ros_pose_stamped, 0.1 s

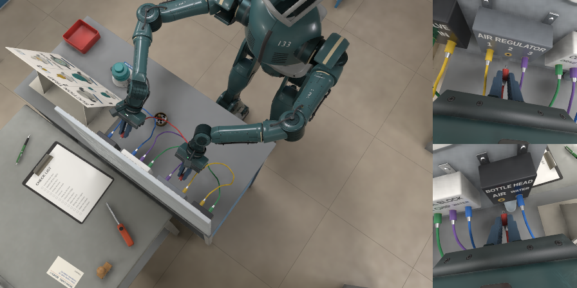R 679 -265 1020, 61 -1 -79, 1 -100 1, 13. L 676 20 1018, 62 -1 -78, -2 -100 -1, 12. Base. Camera 872 289 2431, -25 -16 -95, -59 81 2
right_pose: {position: {x: 0.6790, y: -0.2646, z: 1.0204}, orientation: {x: 0.947, y: 0.006, z: 0.322, w: 0.005}}
right_gripper: {position: 0.0126}
left_pose: {position: {x: 0.6760, y: 0.0197, z: 1.0183}, orientation: {x: -0.945, y: 0.010, z: -0.328, w: 0.000}}
left_gripper: {position: 0.0123}
base: {forward: 0.0000, left: 0.0000, turn_left: 0.000}

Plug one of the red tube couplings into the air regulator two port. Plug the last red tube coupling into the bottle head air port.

right_pose: {position: {x: 0.6854, y: -0.2643, z: 1.0204}, orientation: {x: 0.947, y: 0.006, z: 0.322, w: 0.005}}
right_gripper: {position: 0.0000}
left_pose: {position: {x: 0.6834, y: 0.0198, z: 1.0193}, orientation: {x: -0.945, y: 0.009, z: -0.328, w: 0.000}}
left_gripper: {position: 0.0000}
base: {forward: 0.0000, left: 0.0001, turn_left: 0.000}
